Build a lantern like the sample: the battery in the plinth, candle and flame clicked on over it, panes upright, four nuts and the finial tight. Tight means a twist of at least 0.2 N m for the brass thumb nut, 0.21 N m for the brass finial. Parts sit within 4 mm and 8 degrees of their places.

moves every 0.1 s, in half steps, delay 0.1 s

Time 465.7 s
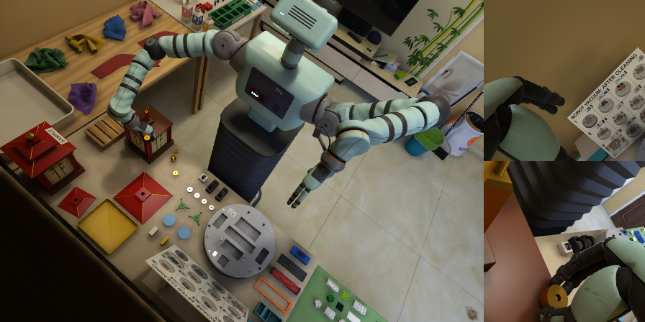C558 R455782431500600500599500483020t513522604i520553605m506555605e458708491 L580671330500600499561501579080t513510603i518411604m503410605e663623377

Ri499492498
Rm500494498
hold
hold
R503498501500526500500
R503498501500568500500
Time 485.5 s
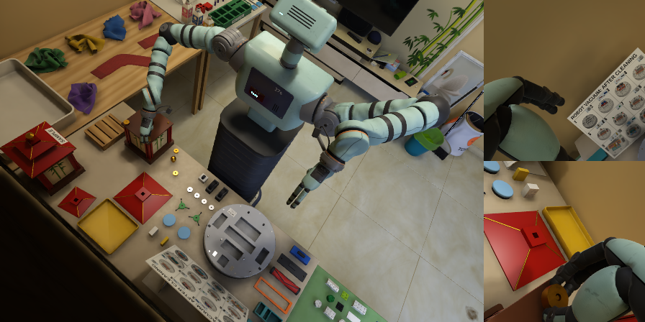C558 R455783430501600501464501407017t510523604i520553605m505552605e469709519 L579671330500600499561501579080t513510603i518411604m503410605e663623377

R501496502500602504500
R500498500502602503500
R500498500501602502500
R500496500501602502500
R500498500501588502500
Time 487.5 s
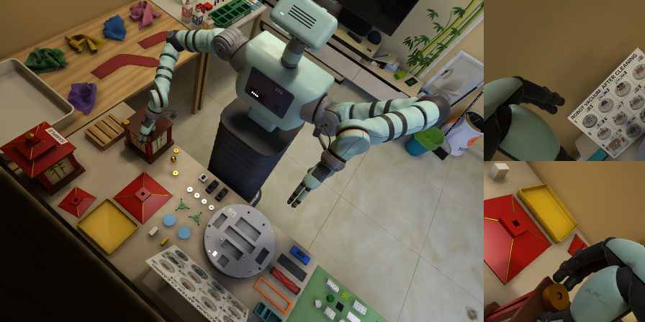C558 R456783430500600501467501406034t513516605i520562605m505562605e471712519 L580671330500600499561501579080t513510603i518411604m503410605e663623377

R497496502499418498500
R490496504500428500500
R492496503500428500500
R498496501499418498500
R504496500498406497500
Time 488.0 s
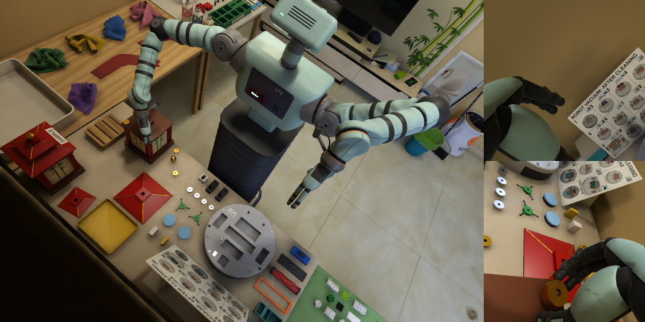C558 R455783430499600501541502409034t513516605i520562605m504564606e461701509 L580671330500600499561501579080t513510603i518411604m503410605e663623377

R506496501498402497500
R504496502500402500500m502497499
R503496501501402502500m501499500
R502496499503412501500
R502496499503448501500
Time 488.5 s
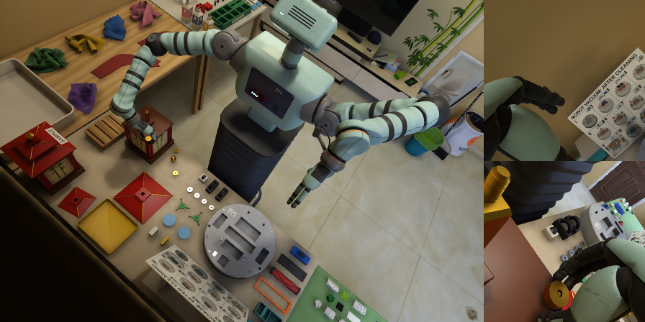C558 R455782430500600499597500477033t513516605i520562605m506562605e459709493 L580671330500600499561501579080t513510603i518411604m503410605e663623377

hold
hold
R502498503
Rt500504500i500497500m500496500
R506498501t500506500i500495500m500494500
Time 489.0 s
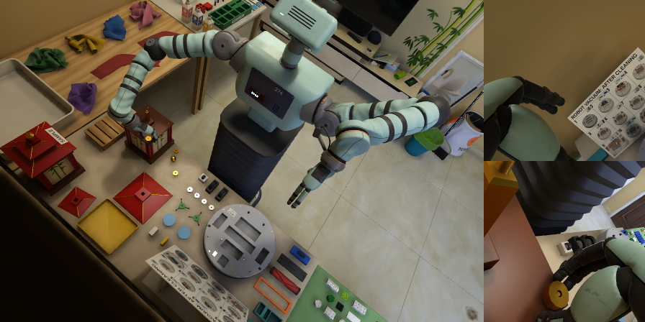C558 R455782430500600500599500484031t513517605i520561605m506561606e458709491 L580671330500600499561501579080t513510603i518411604m503410605e663623377

R509498499i500495500
Rt500505500i500495500m500494500
R503496501t500502500i500495500m500494500
R503496501t500500499i500495500m500494500
R503496501500510500500m500500499
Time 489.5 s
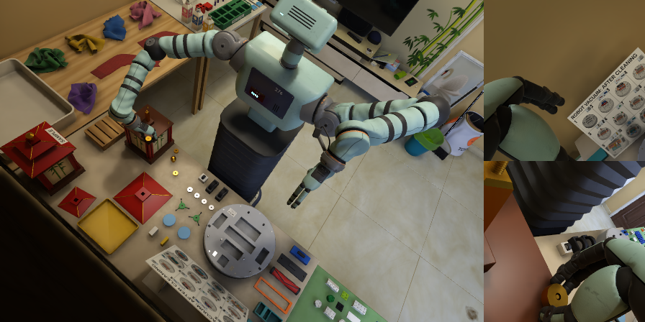C558 R456782430500600500599500484020t513521605i520554606m506554606e458709491 L580671330500600499561501579080t513510603i518411604m503410605e663623377

R501498502500546500500t500508498i499498499m500497498
R501498502500582500500t501514497i499497498m499495497
R501498502500596500500t502516497i499496499m499494498e513478572
R501496502498600501500t503516496i499495499m499493498
R502496503498600501500i499494498
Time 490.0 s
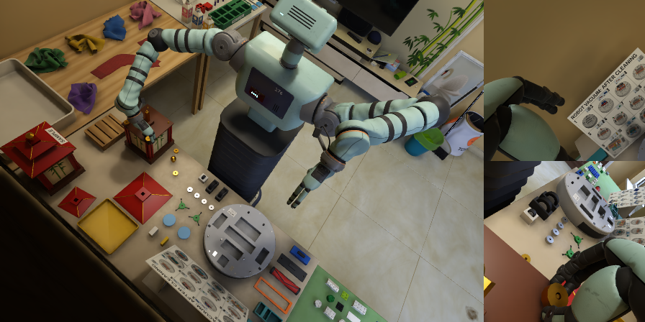C558 R456783430499600501571501429018t512523604i520554605m505553605e460706502 L580671330500600499561501579080t513510603i518411604m503410605e663623377

R502498503498598501500
R503498501498588501500t502513496i499492498
R507498500499574498500e513498527
R508498497498572497500e546562546
R506498498497586499500e574604550
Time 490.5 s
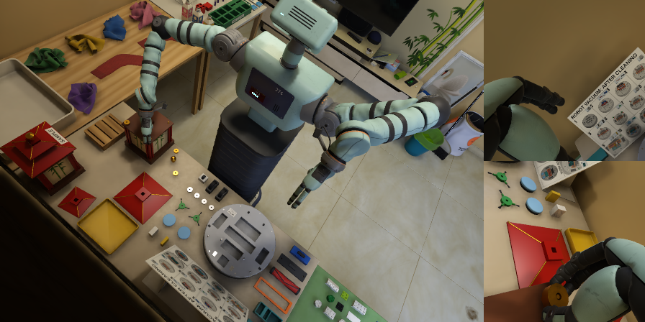C558 R456783430501600501489501401017t510522604i520552605m505553605e466704516 L580671330500600499561501579080t513510603i518411604m503410605e663623377

R502498503499598503500t505515496i499495498
R501496502499602503500
R503498501499604503500
R502498499499602503500
R502498499501602502500
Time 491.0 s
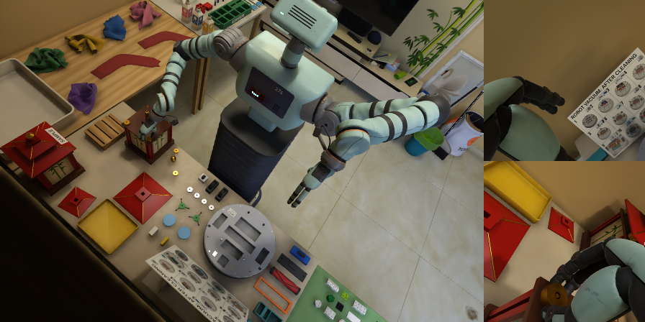C558 R456783430501600499413500451017t512524604i520554605m505553605e489735515 L580671330500600499561501579080t513510603i518411604m503410605e663623377

R501496497501600502500
R502496499502584503500
R502498499504546502500
R502498499503514501500
hold
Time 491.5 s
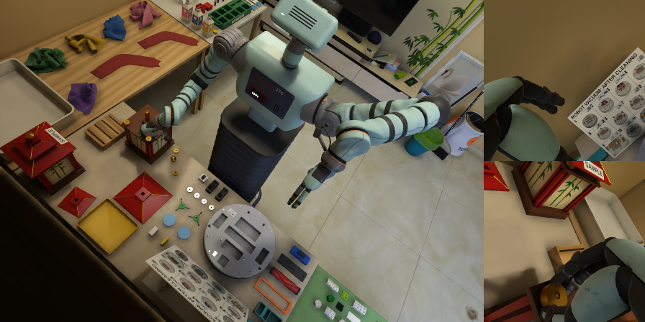C558 R456783430500600500400500508017t512524604i520554605m505553605e505750498 L580671330500600499561501579080t513510603i518411604m503410605e663623377

hold
Rt502508498i499496499m500496498
Rt500501500i500499500m500499500
Rt500499500i500501500m500501500
Rt500499500i500501500m500501500
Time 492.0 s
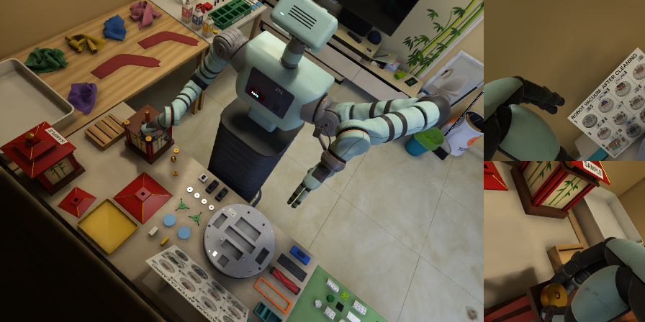C558 R456782430500600500400500508020t511522604i520555605m505554606e506750498 L580671330500600499561501579080t513510603i518411604m503410605e663623377

Rt500498500i500502500m500502500
Rt500498500i500503500m500503500
Rt501493500i500507500m500510500
Rt501488500i500512500m500515499
hold
Rm501506500
Ri500503500
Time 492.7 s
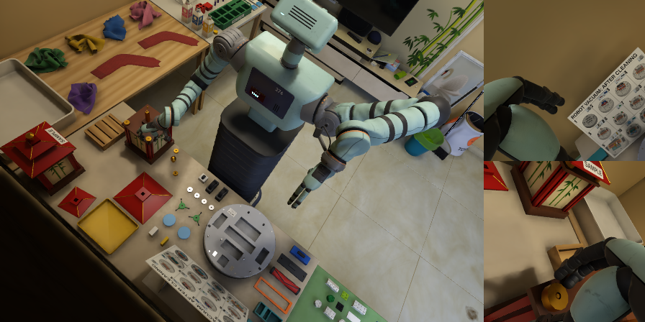C558 R456782430500600500400500508045t512511604i520568605m505569605e506750498 L580671330500600499561501579080t513510603i518411604m503410605e663623377

hold
R500486500
R502462499500496500500
R515448493500486500500
R544450476500470500500e499500503
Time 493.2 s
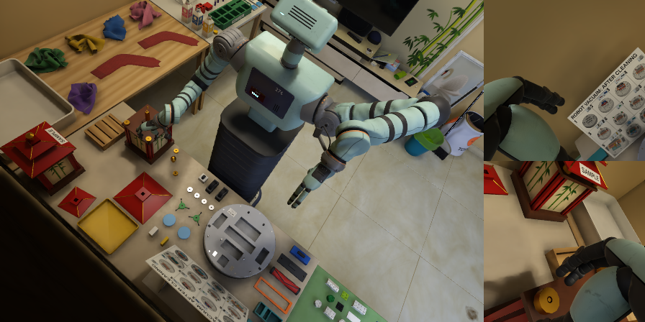C558 R458776429500600500400500503048t512509604i520570605m506570606e507751497 L580671330500600499561501579080t513510603i518411604m503410605e663623377

R569470463500456500500e491496513
R577504458500448500500e480486527
R572536461500442500500
R561560468499440498500
R549576476498440497500
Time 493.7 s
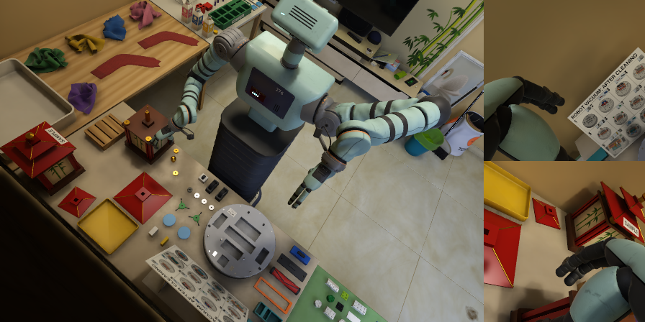C558 R476780419499600501411499455048t512509604i520570605m506570606e499746503 L580671330500600499561501579080t513510603i518411604m503410605e663623377

R539582482500438496500
R534586486501440497500e443466511
R530590488499442498500e450472496
R526586488499446498500e463480486
R522574490499456498500e474490478
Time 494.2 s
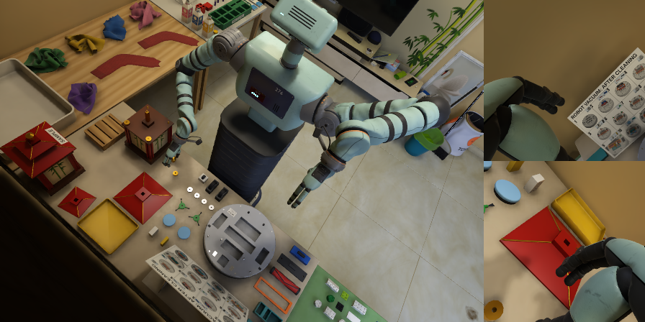C558 R486804414499600501448500415048t512509604i520570605m506570606e487739504 L580671330500600499561501579080t513510603i518411604m503410605e663623377

R519562493499468498500e483496477
R515550493499478498500
R510534496499484498500
R504516500
hold
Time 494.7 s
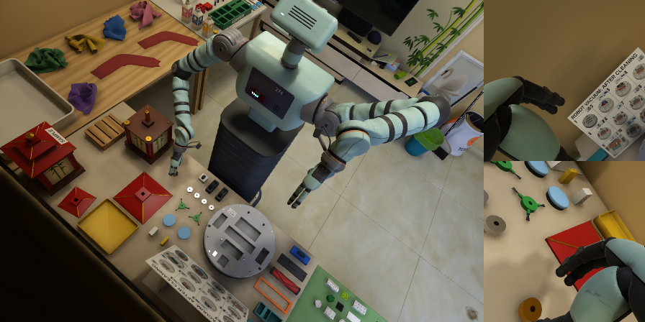C558 R489816412500600500466500406048t512509604i520570605m506570606e485739499 L580671330500600499561501579080t513510603i518411604m503410605e663623377

hold
R499516503t500502500i500499500m500498500
R498534504499500498500t501504500m500498499
R497536502t501509500i499496500m500496499
R498530501t500501500i500498500m500499500
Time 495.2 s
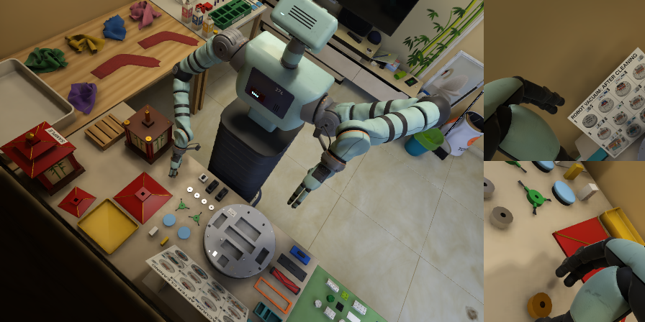C558 R489821412500600500466500406044t513511604i520569605m506568605e486740498 L580671330500600499561501579080t513510603i518411604m503410605e663623377

R500526500t500498500
R499520503
R501508502
hold
R500498500
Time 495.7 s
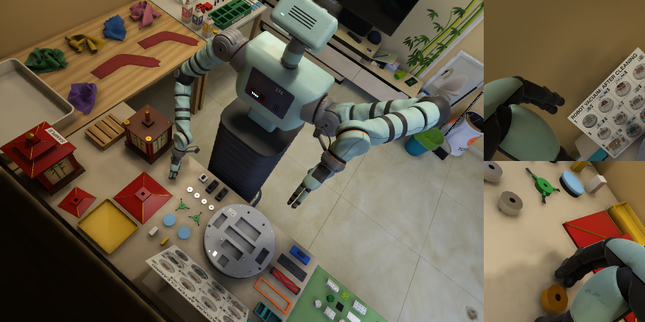C558 R489827412501600500466500406043t513511604i520567606m506567605e489743496 L580671330500600499561501579080t513510603i518411604m503410605e663623377

hold
Rt500503500i500497500m500497500
Rt500505500i500495500m500495500
Ri500495500m500495500
Rt500504500i500494500m500495500
Rt500504500i500494500m500495500
Rt500504500i500494500m500495500
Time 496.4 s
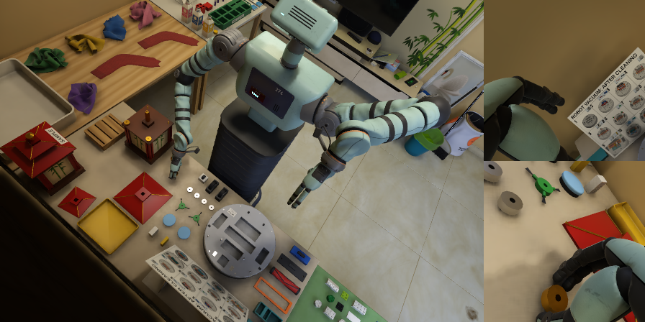C558 R489827412501600500466500406030t513517604i520559606m506560605e489743496 L580671330500600499561501579080t513510603i518411604m503410605e663623377

Rt500504500i500494500m500495500
Rt500504500i500494500m500495500
Rt500504500i500494500m500495500
Rt500505500i500494500m500495500
Rt500501499i499498499m500499499
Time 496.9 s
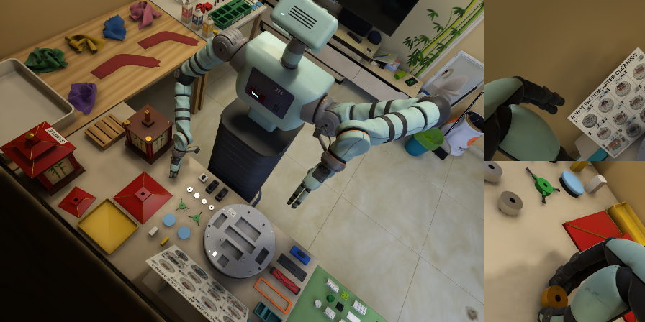C558 R489827412500600500466500406020t513521605i521552606m506554606e489743496 L580671330500600499561501579080t513510603i518411604m503410605e663623377

Rt500507498i499496498m500498498
Rt501513497i499495498m499496498
R501492502t501515496i499493498m499494498
R499484503
R499468503500498500500i498492498m500493498
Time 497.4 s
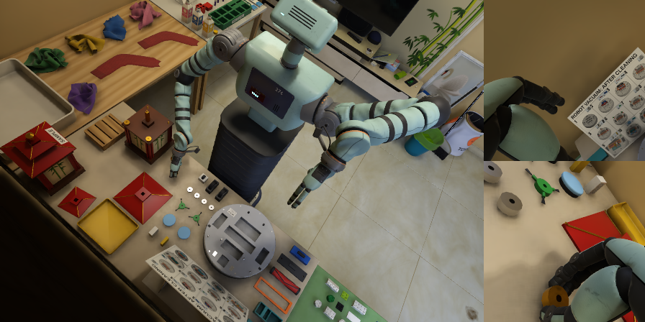C558 R489826413500600500466500406017t513523604i520551606m505553605e488742496 L580671330500600499561501579080t513510603i518411604m503410605e663623377

R498450504500494500500
R489428516500486500500
R482410528500476500500e425426531
R479398535500466500500e410398527
R475390539500460500500
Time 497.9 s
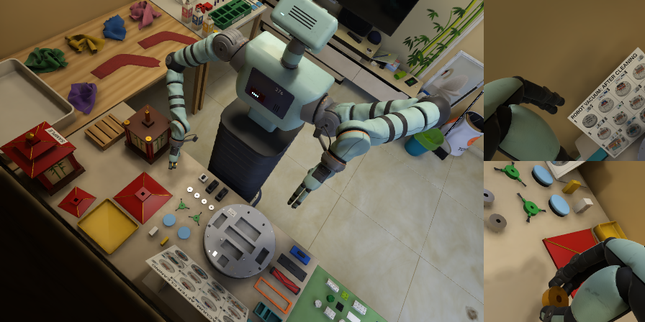C558 R485805418499600500483500401017t513522604i520551606m505553605e472726503 L580671330500600499561501579080t513510603i518411604m503410605e663623377

R475386542501454497500
R475388542501452497500
R476394541502452499500
R478402540503452498500
R479418535502460496500e480364477 Le500500500
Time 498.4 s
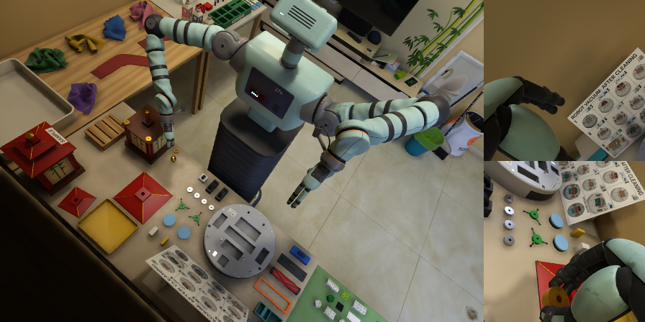C558 R479779428499600500524500403017t512522604i520551606m505553606e458694505 L580671330500600499561501579080t513510603i518411604m503410605e663623377

R480440527501474497500
R482454524500480500500
R485458524500478500500
R487458525500476500500
R476452541502468499500
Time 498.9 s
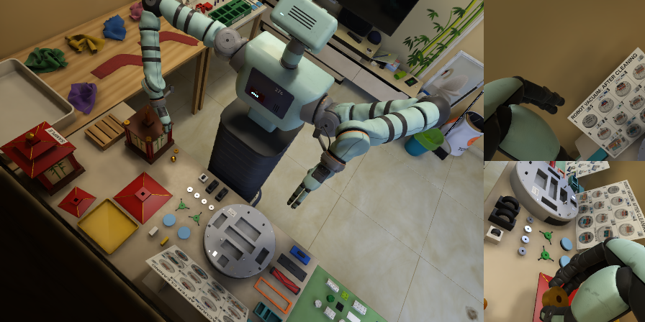C558 R474763436499600500550500413017t512522604i520551606m505553606e458669508 L580671330500600499561501579080t513510603i518411604m503410605e663623377

R459440566502456499500
R447442584499448498500
R442460594499446498500
R438488599502448499500
R435516599503450501500
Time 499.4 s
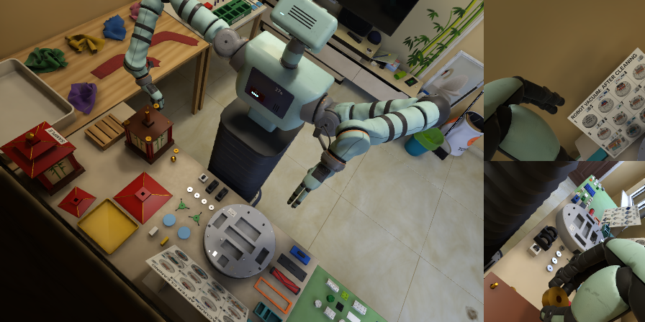C558 R459752459500600499584500445017t512523604i520551606m505553606e464661517 L580671330500600499561501579080t513510603i518411604m503410605e663623377

R442544587503454501500
R456570569503460501500
R470578545504468502500
R485572524504476502500
R494560513504482502500
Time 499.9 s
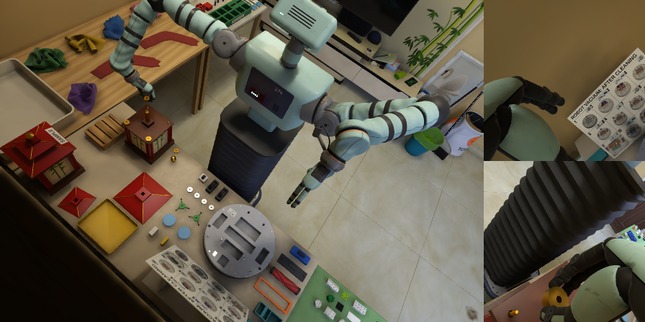C558 R448769475501600499597499477017t512523604i520551606m505553606e459673512 L580671330500600499561501579080t513510603i518411604m503410605e663623377

R500548507502486503500
R502530503502492503500
hold
hold
hold
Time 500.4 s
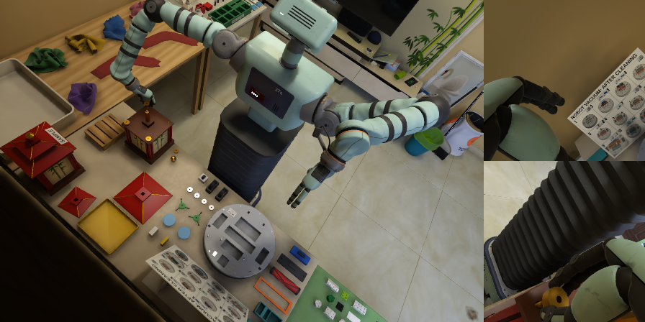C558 R448777476500600501599500484017t512523604i520551606m505553606e458678509 L580671330500600499561501579080t513510603i518411604m503410605e663623377

R503500501
R504502502t502513497m500492496
R504504502
R503506501
R501508502
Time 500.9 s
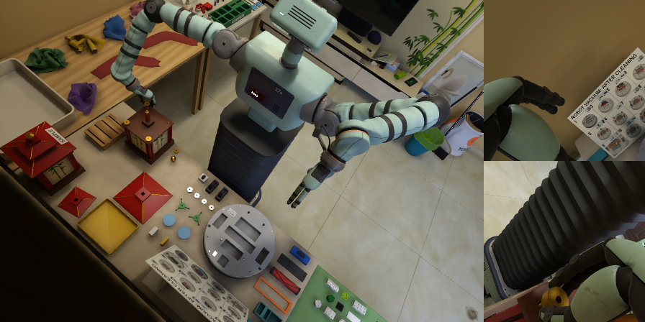C558 R448778476500600501599500484017t513522604i520550606m505552605e457679509 L580671330500600499561501579080t513510603i518411604m503410605e663623377

R501508502m499494498
R503508501
R503496501
hold
hold
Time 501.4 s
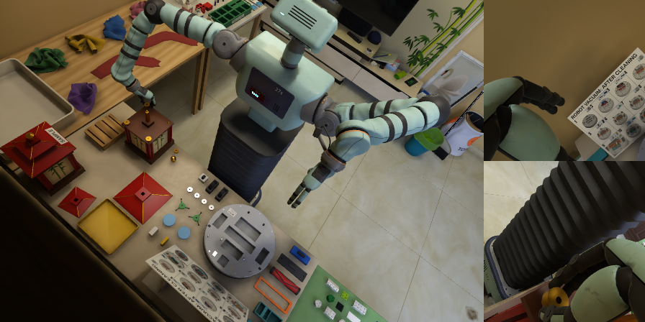C558 R448779476499600501599501484017t513522604i519550606m505552605e457680509 L580671330500600499561501579080t513510603i518411604m503410605e663623377

hold
hold
hold
R502492499
R502488499t500514496
R502490499497500499500
